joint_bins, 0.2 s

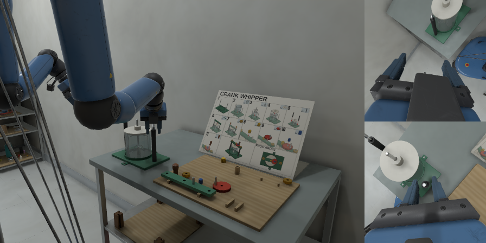R joints -24 1 99 12 -72 155, 485 14 147, 34 37 -86, 74 -68 0, 34. L joints 42 -12 125 34 -99 -99, 394 328 233, 50 -30 -81, -83 -44 -35, 94. Torso joints 845. Base. Camera -197 -710 453, 74 62 -27, 65 -76 0

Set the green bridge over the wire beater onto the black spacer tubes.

143 119 149 139 110 105 91 128 128 128 128 128 128 255 128 128 128 128
